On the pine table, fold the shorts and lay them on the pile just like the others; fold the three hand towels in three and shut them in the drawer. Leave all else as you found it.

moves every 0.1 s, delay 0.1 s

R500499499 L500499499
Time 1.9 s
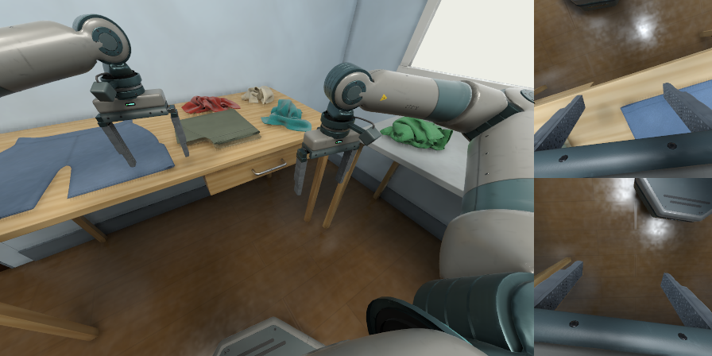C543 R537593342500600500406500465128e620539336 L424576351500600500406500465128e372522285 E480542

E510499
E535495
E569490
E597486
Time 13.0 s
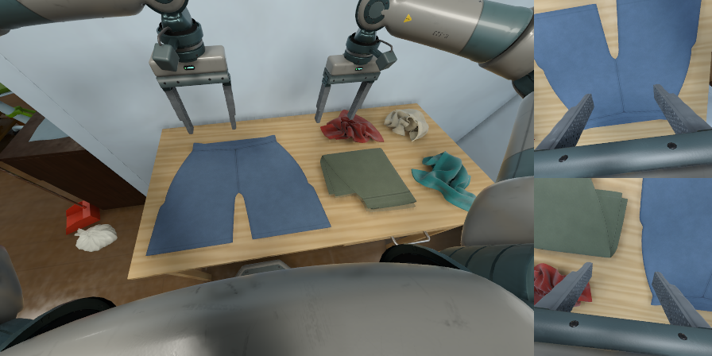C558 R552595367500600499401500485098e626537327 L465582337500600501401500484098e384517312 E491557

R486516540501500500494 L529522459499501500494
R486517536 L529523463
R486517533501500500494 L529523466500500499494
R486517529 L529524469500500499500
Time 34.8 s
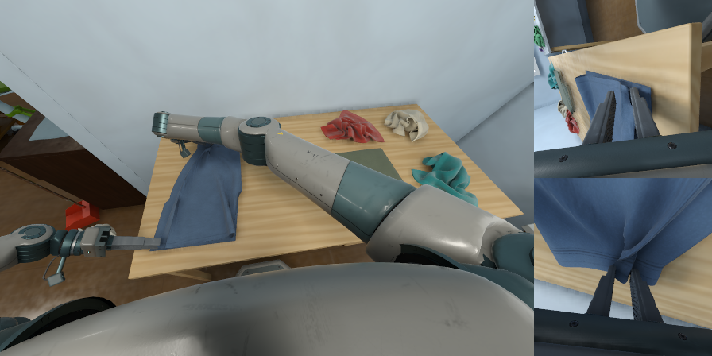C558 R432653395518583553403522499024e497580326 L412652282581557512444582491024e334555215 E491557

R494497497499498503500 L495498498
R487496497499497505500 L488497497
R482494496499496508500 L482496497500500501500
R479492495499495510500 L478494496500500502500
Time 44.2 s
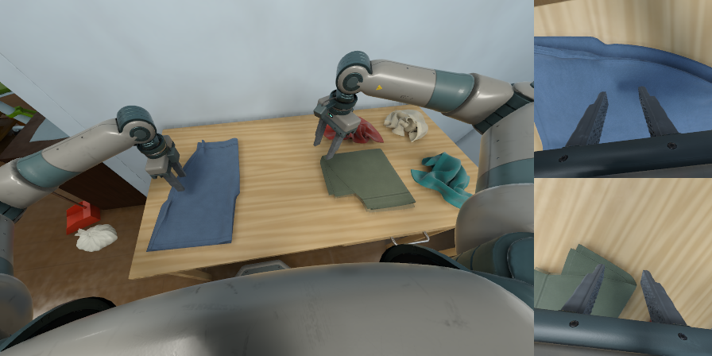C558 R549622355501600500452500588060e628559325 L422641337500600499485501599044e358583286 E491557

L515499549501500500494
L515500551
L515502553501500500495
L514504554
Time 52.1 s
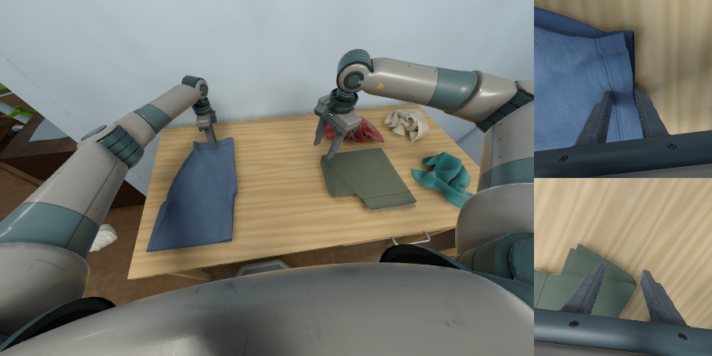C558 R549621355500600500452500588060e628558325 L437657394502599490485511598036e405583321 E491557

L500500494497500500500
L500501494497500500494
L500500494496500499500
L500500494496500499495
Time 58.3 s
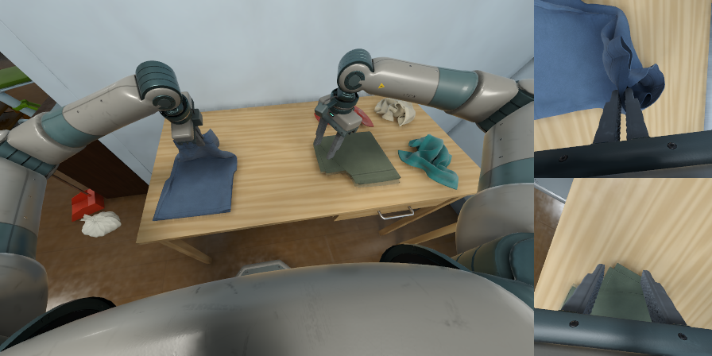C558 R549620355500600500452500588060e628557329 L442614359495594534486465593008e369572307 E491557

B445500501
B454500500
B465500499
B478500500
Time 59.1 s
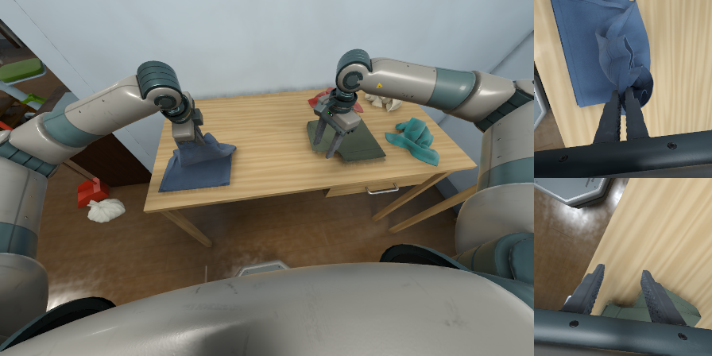C558 R549621356500600500452500588060e628558325 L442615359495594534486466593008e370572304 E491557

hold
hold
hold
hold
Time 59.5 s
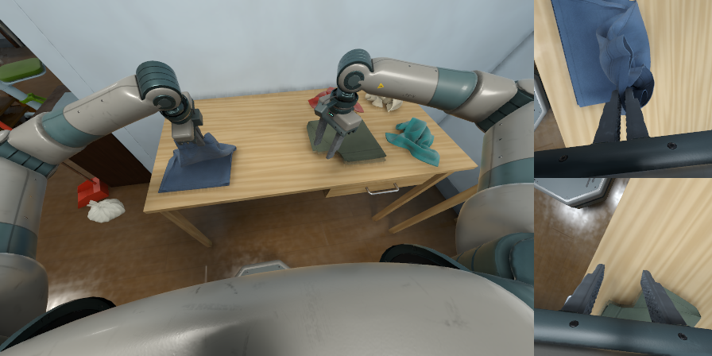C558 R549620355500600500452500588060e628558326 L442614359495594534486466593008e370572304 E491557

hold
hold
hold
hold
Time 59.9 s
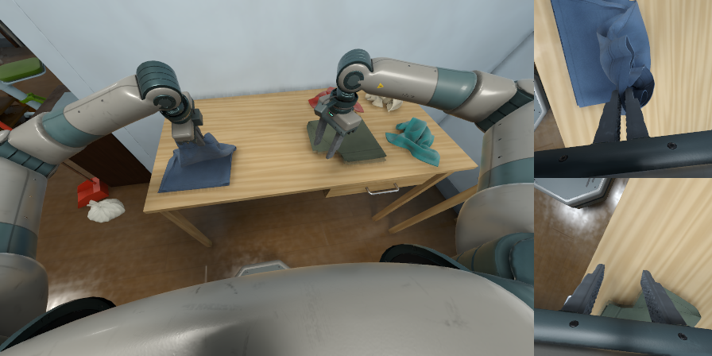C558 R549621355500600500452500588060e628558325 L442615359495594534486466593008e370572304 E491557

hold
hold
L500504494504500501500
L502509488509500501500
L503513483512500502500
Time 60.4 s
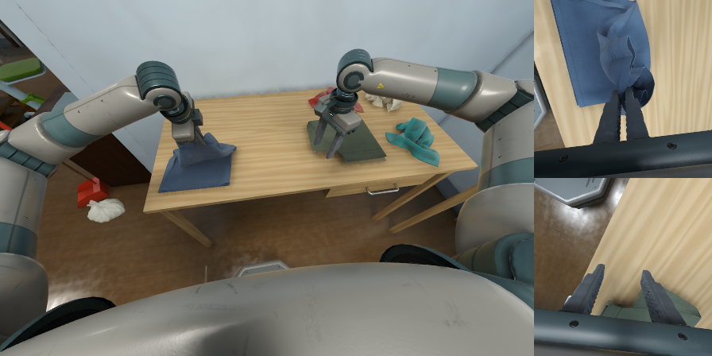C558 R549621355500600500452500588060e628558325 L442615359495594534486465593008e370572304 E491557

L503515481514500502500
L502515482514500502500
L503516482514500502500
L503517483514500502500
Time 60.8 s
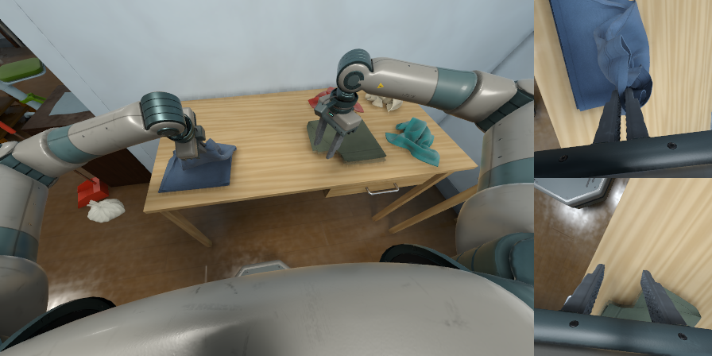C558 R549621355500600500452500588060e628558325 L443619354493588547486453587008e368577300 E491557

L503518483514501502500
L503518483514501502500
L502518483514500502500
L502518484513500502500
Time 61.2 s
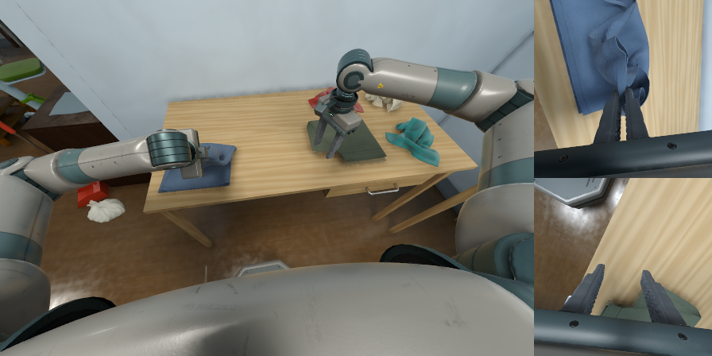C558 R549621355500600500452500588060e628558325 L444625349491580560488440579008e367585296 E491557

L502519484512500502500
L502520485511500502500
L502521485511500501500
L502522485511500501500
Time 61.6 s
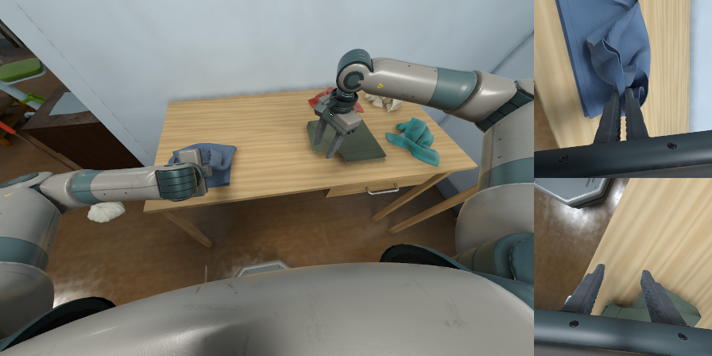C558 R549621355500600500452500588060e628558325 L444631345489571570490430570008e368593292 E491557

L502523485511500501500
L502524486510500502500
L502524487510500502500
L502524487510500502500e503522484
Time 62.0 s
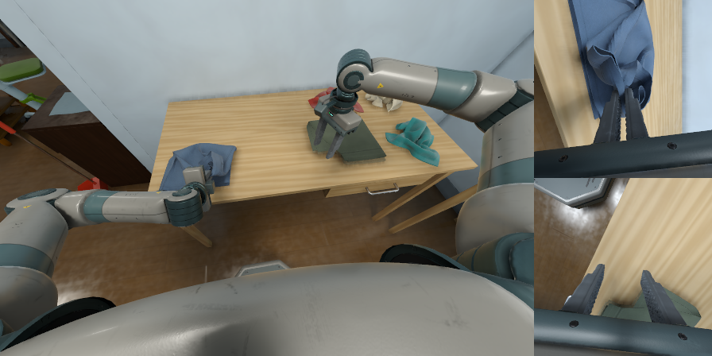C558 R549621355500600500452500588060e628558325 L445639340488563577490422562007e369602287 E491557

L502524488510500501500e502519484
L501517491508500501500
L500510494
hold
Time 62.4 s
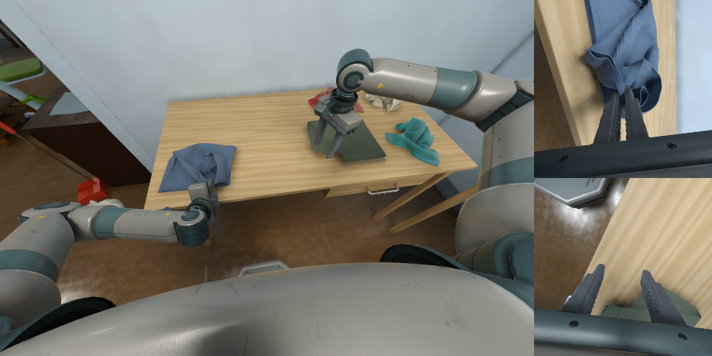C558 R549621355500600500452500588060e628558326 L446646337487554583492416554007e370608282 E491557

hold
hold
hold
hold
L500501499503500500500
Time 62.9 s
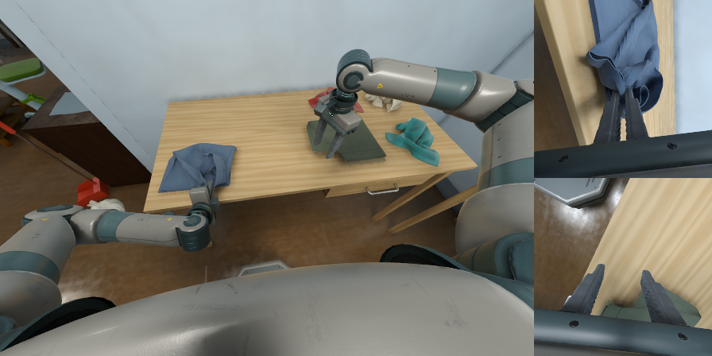C558 R549621355500600500452500588060e628558326 L446647336487553584492415552007e370609281 E491557

L500503499507500501500
L500505499510500501500
L501505498511500502500
L501505498512500502500
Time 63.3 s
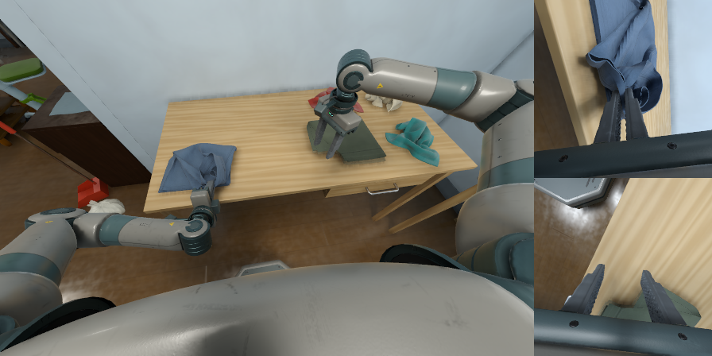C558 R549621355500600500452500588060e628558326 L446648337486547587493412546007e370611280 E491557

L501505498512500502500
L501505498512501502500
L501505498512501502500
L501505497512500501500
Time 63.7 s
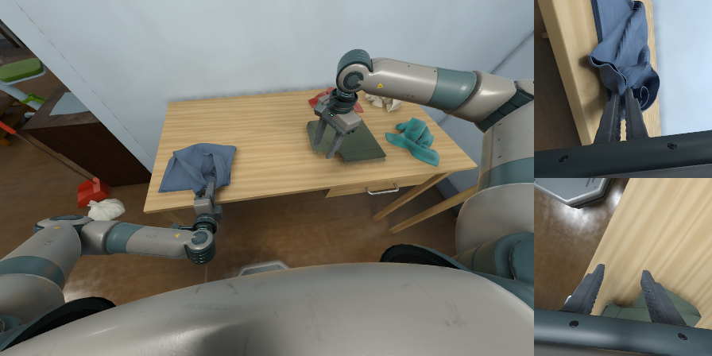C558 R549621355500600500452500588060e628558326 L446650336486535592495406535007e372615277 E491557

L501505497511500501500e505513488
L500503498508500501500e503510490
L500502498
hold
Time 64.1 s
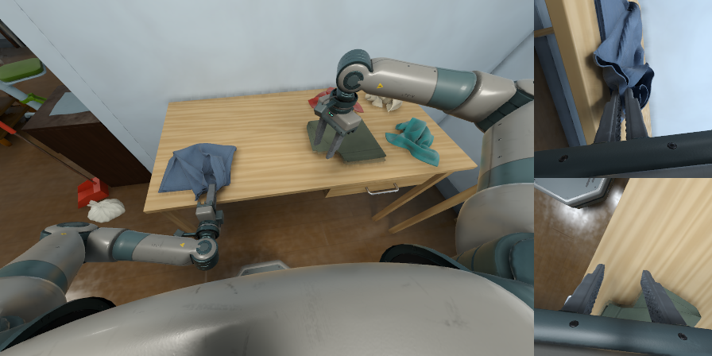C558 R549621355500600500452500588060e628558326 L446652336485525596496403524007e373619273 E491557

hold
hold
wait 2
L500499499500500500515
hold
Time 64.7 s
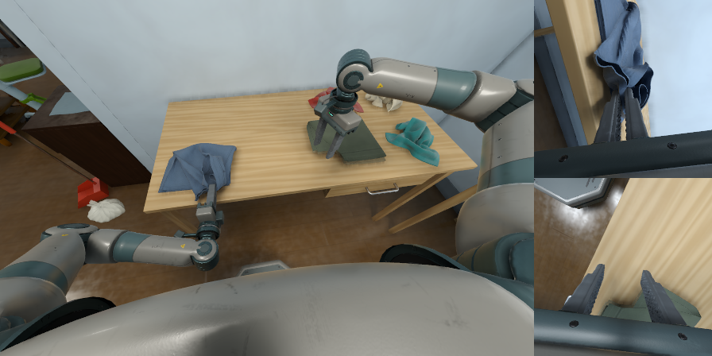C558 R549621355500600500452500588060e628558326 L446652336485524596496403524007e373619273 E491557

hold
hold
hold
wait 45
L499499499500500500518
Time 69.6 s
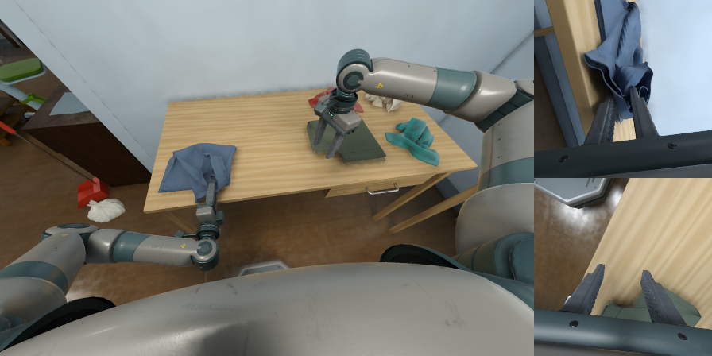C558 R549621355500600500452500588060e628558326 L446652336485524596496403524022e373619273 E491557

L499496500
L499494500500500500519
L499492499
L500495498e498502495
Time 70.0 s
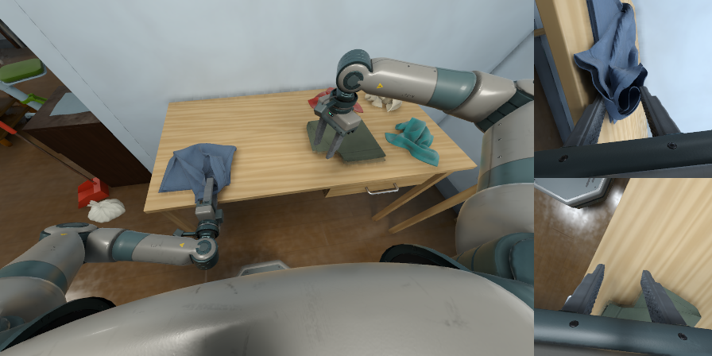C558 R549621356500600500452500588060e628558326 L446649337485523596497403522054e373619274 E491557

L500494497e498504491
L500494495e498506489
L501496489e499507488
L502497483e500511482
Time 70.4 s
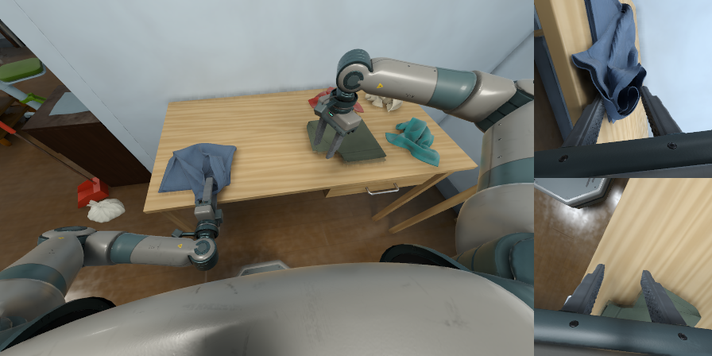C558 R549621355500600500452500588060e628558326 L446648335485524596496403524056e373620271 E491557

L502499476e500515473
L502499472e500518465
L501498469e500517462
L500497467e499514465
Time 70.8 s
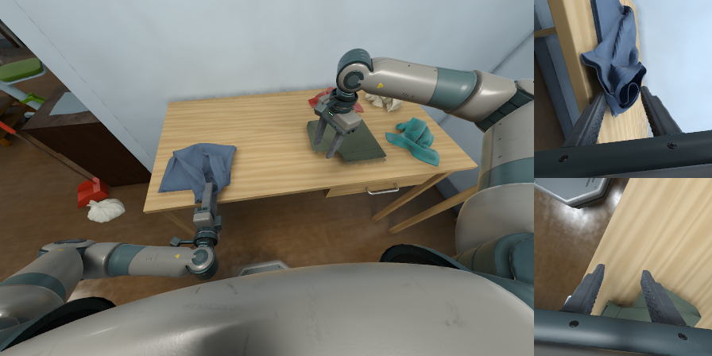C558 R549621355500600500452500588060e628558326 L447648329486524596496403524056e373624264 E491557

L499495467e499513465
L500494468e499512465
L500495477e500509473
L500496486
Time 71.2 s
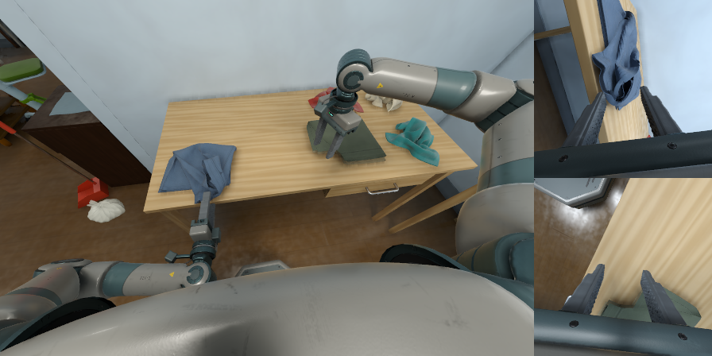C558 R549621355500600500452500588060e628558326 L447646319485524596496403524056e373628252 E491557

hold
hold
hold
hold
hold
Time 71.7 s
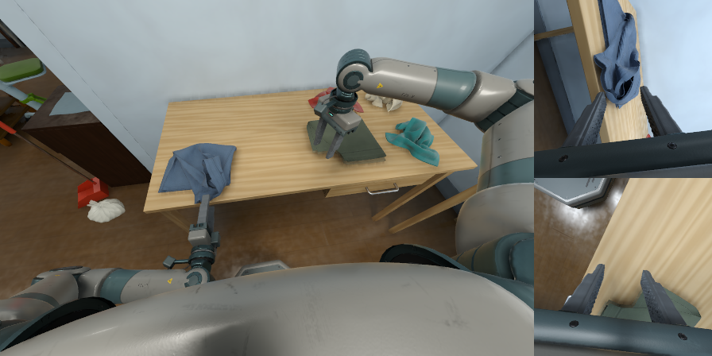C558 R549621356500600500452500588060e628558326 L447646317485524596496403524056e373630248 E491557

R500495499e499496501 L500495499e500495500
R500487499e499488501 L500488499e500488500
R500477499e499479501 L500478499e500479501
R500469499e499473501 L500469499e500473501
R500464499e499469501 L500464499e500470502
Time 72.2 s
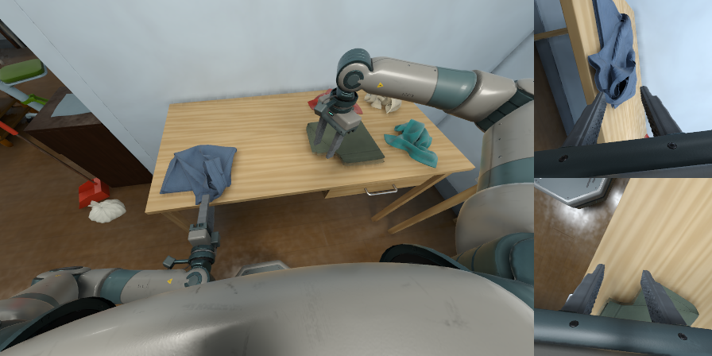C558 R549620355501600500452500588060e628558326 L447646317485524596496403524056e373631248 E491557

R499464499e499469501 L499464499e500469501
R499467499e499469501 L499467499e499469501
R499469499e499470501 L499470499e499470501
R500471499e499472501 L500472499e500471501
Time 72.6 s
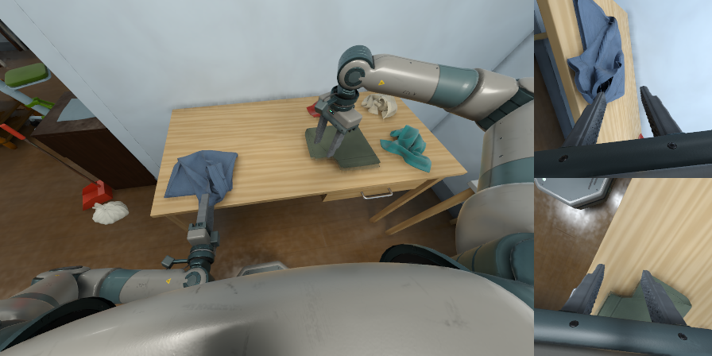C558 R549619356500600500452500588060e628558326 L447644317485524596496403524056e373631248 E491557

R500475499e499474500 L500475499e500471500
R500482499e499479500 L500481499e500475500
hold
hold
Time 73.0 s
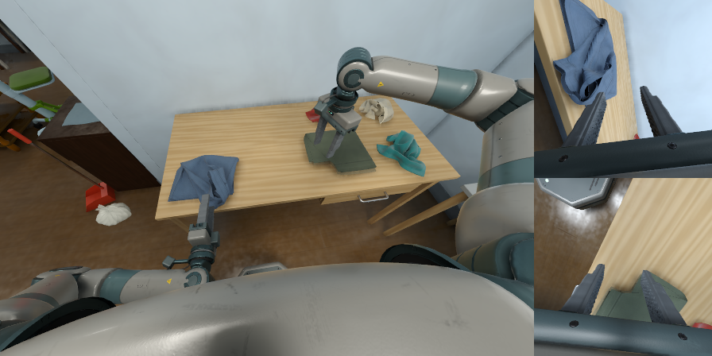C558 R549620356501600500452500588060e628558326 L447645317485524596496403524056e373631248 E491557

hold
hold
R491501499500500500504 L492499506498499500500
R483504499500500500508 L484499512496499499500
R475507499 L477499518494498499500
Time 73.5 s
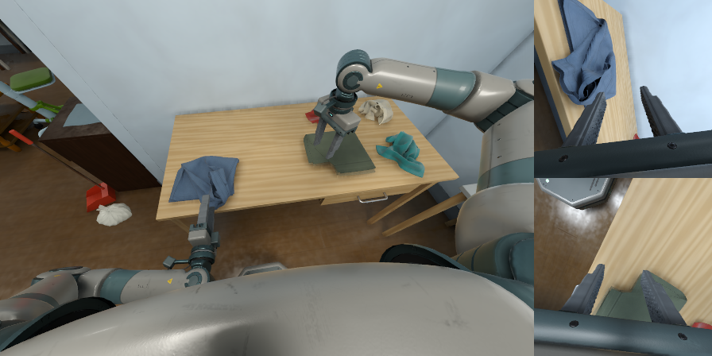C558 R549621356500600500453500588061e628558326 L447646317485524596496403524056e372630248 E491557

R472508499500500500504 L474500520493498498497
R471508499 L474500520492498498500
R471509498500500500504 L474500519492498498500
R471509498 L474499518493498499500
